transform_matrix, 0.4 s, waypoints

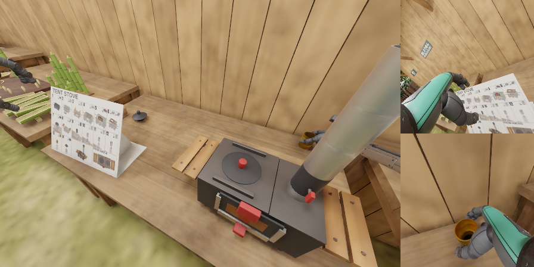R 714 -575 51, 60 36 -72, 51 -86 -1, 70, tips 15 4 124, 24 89 126, 6 89 125, -10 40 66, -22 40 59. L 558 418 376, 47 -1 -88, -88 0 -47, 66, tips 15 -6 124, 24 -87 125, 6 -87 125, -10 -40 66, -22 -39 60. Base. Head -3 26. Camera 204 -5 534, 76 -4 -65, -5 -100 1
right matrix: 0.620 0.506 0.600 0.714 0.356 -0.863 0.359 -0.575 0.699 -0.009 -0.715 0.051; gripper: 0.070; thumb: 0.015 0.004 0.124; index: 0.024 0.089 0.126; middle: 0.006 0.089 0.125; ring: -0.010 0.040 0.066; little: -0.022 0.040 0.059
left matrix: -0.002 -0.880 0.474 0.558 -1.000 -0.003 -0.009 0.418 0.010 -0.474 -0.880 0.376; gripper: 0.066; thumb: 0.015 -0.006 0.124; index: 0.024 -0.087 0.125; middle: 0.006 -0.087 0.125; ring: -0.010 -0.040 0.066; little: -0.022 -0.039 0.060
base: 0.000 0.000 0.000
head: -0.049 0.450

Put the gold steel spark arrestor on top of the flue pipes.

right matrix: 0.620 0.505 0.600 0.714 0.356 -0.863 0.358 -0.575 0.699 -0.008 -0.715 0.051; gripper: 0.060; thumb: 0.015 0.009 0.124; index: 0.024 0.085 0.126; middle: 0.006 0.084 0.125; little: -0.021 0.040 0.059
left matrix: -0.002 -0.880 0.474 0.557 -1.000 -0.003 -0.010 0.418 0.010 -0.474 -0.880 0.376; index: 0.024 -0.087 0.126; middle: 0.007 -0.088 0.125; ring: -0.010 -0.041 0.066; little: -0.021 -0.039 0.060
